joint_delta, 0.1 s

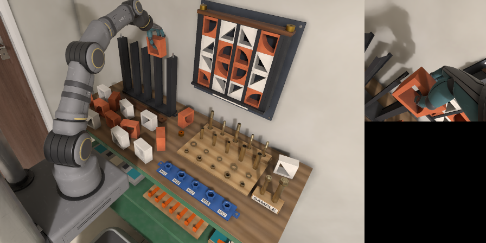R joints -26 35 -12 50 -14 54 26, 644 165 1187, 14 -6 -99, 99 -5 15, 21, tips 13 22 104, 18 53 105, 4 60 105. Torso joints 578. Base. Camera -157 -530 1599, 65 43 -63, 58 -81 4

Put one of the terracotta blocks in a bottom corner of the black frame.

R500500500499500501500486t501509498i500494499m500498500 B512561494
